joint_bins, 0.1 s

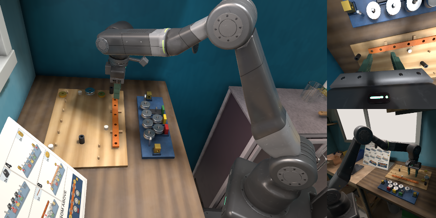R joints 2 50 58 0 72 -27, 680 -89 955, 0 1 -100, -42 91 1, 51. Torso joints 443. Base. Camera 335 555 1509, 18 -75 -64, -92 -36 17

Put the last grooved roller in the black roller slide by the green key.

129 140 105 128 139 127 119 128 128 128 128
